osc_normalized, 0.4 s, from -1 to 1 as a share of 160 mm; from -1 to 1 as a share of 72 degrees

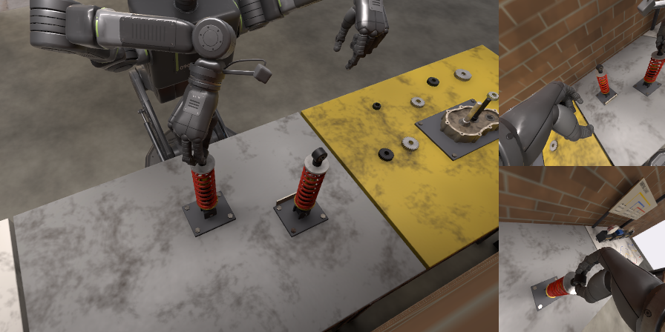R 565 -176 268, 0 -1 -100, 60 -80 1, 19, tips 10 29 124, 23 61 125, 8 65 126, -10 43 56, -22 42 51. L 523 201 349, -7 -25 -97, -97 26 0, 33, tips 15 -14 125, 15 -79 125, 6 -44 74, -10 -40 66, -22 -39 59. Base. Camera 984 -326 831, -49 31 -81, 49 87 3

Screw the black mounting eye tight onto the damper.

[-0.009, -0.016, 0.075, 0.004, 0.001, 0.068, 0.02, 0.025, -0.065, 0.000, 0.008, 0.103, 0.003, -0.009, 0.063, -0.007, 0.001, -0.017, 0.052, 0.002, -0.013, 0.034, 0.001, -0.002, 0.000, 0.000, 0.000, 0.000, 0.32, 0.000, 0.000, 0.000, 0.000, 0.000, 0.000, 0.000, 0.000, 0.000, 0.000, 0.000, 0.000, 0.000, 0.000, 0.000, 0.000, 0.000, 0.000]
